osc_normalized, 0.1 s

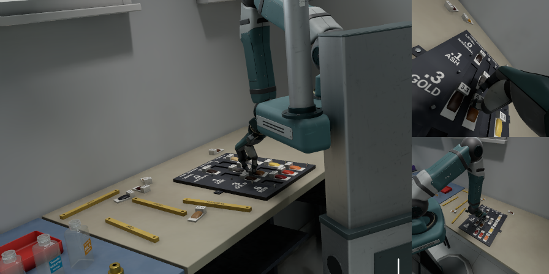R 448 88 31, -1 -13 -99, 93 36 -6, 6, tips 15 32 124, 15 61 125, 7 44 64. Base. Camera -978 708 582, 92 -31 -26, -34 -93 -11

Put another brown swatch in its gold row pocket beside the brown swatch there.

[0.000, 0.000, 0.000, 0.000, 0.000, 0.000, 1.00, 0.000, 0.000, 0.000, 0.000, 0.000, 0.000, 0.000, 0.000, 0.000, 0.000, 0.000, 0.000]
